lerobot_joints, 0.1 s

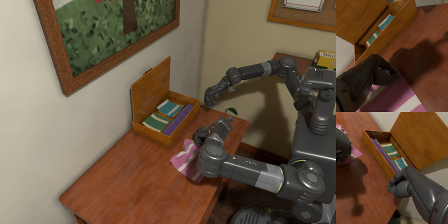R joints 127 57 -114 104 88 -52 28, 560 -240 122, 0 0 -100, 93 38 0, 0, tips 15 41 124, 21 51 126, 4 49 125, -12 51 122, -28 53 109. L joints 108 17 -106 105 57 -65 82, 511 -33 21, -1 0 -100, -96 29 1, 0, tips 16 -39 125, 21 -53 126, 4 -52 126, -12 -47 122, -27 -49 109. Torso joints 182. Camera 237 894 982, 37 -69 -62, -88 -47 0
{"right_j1.pos": 126.8, "right_j2.pos": 56.6, "right_j3.pos": -114.2, "right_j4.pos": 103.8, "right_j5.pos": 87.9, "right_j6.pos": -51.7, "right_j7.pos": 27.6, "right_grip.pos": 0, "right_thumb_x.pos": 14.6, "right_thumb_y.pos": 41.4, "right_thumb_z.pos": 124.3, "right_index_x.pos": 21.4, "right_index_y.pos": 51.4, "right_index_z.pos": 125.8, "right_middle_x.pos": 4.0, "right_middle_y.pos": 49.5, "right_middle_z.pos": 125.3, "right_ring_x.pos": -12.2, "right_ring_y.pos": 51.3, "right_ring_z.pos": 121.9, "right_little_x.pos": -27.6, "right_little_y.pos": 53.0, "right_little_z.pos": 109.2, "left_j1.pos": 108.0, "left_j2.pos": 17.5, "left_j3.pos": -106.2, "left_j4.pos": 104.8, "left_j5.pos": 56.7, "left_j6.pos": -65.0, "left_j7.pos": 82.1, "left_grip.pos": 0, "left_thumb_x.pos": 16.3, "left_thumb_y.pos": -39.4, "left_thumb_z.pos": 125.2, "left_index_x.pos": 21.2, "left_index_y.pos": -52.9, "left_index_z.pos": 126.3, "left_middle_x.pos": 4.0, "left_middle_y.pos": -51.5, "left_middle_z.pos": 126.2, "left_ring_x.pos": -12.4, "left_ring_y.pos": -46.6, "left_ring_z.pos": 121.9, "left_little_x.pos": -27.1, "left_little_y.pos": -49.0, "left_little_z.pos": 109.4, "t1.pos": 182.4}

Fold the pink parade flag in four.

{"right_j1.pos": 126.8, "right_j2.pos": 56.5, "right_j3.pos": -114.3, "right_j4.pos": 103.8, "right_j5.pos": 87.8, "right_j6.pos": -51.7, "right_j7.pos": 27.6, "right_grip.pos": 0, "right_thumb_x.pos": 15.7, "right_thumb_y.pos": 44.6, "right_thumb_z.pos": 123.3, "right_index_x.pos": 20.9, "right_index_y.pos": 47.9, "right_index_z.pos": 124.5, "right_middle_x.pos": 4.1, "right_middle_y.pos": 48.7, "right_middle_z.pos": 124.9, "right_ring_x.pos": -12.2, "right_ring_y.pos": 51.5, "right_ring_z.pos": 122.0, "right_little_x.pos": -27.3, "right_little_y.pos": 53.7, "right_little_z.pos": 109.1, "left_j1.pos": 107.1, "left_j2.pos": 12.8, "left_j3.pos": -105.3, "left_j4.pos": 101.0, "left_j5.pos": 56.5, "left_j6.pos": -67.8, "left_j7.pos": 85.4, "left_grip.pos": 0, "left_thumb_x.pos": 17.0, "left_thumb_y.pos": -63.3, "left_thumb_z.pos": 115.5, "left_index_x.pos": 20.4, "left_index_y.pos": -40.1, "left_index_z.pos": 120.9, "left_middle_x.pos": 4.6, "left_middle_y.pos": -43.4, "left_middle_z.pos": 122.1, "left_ring_x.pos": -12.4, "left_ring_y.pos": -46.6, "left_ring_z.pos": 121.9, "left_little_x.pos": -27.0, "left_little_y.pos": -48.9, "left_little_z.pos": 109.4, "t1.pos": 182.4}
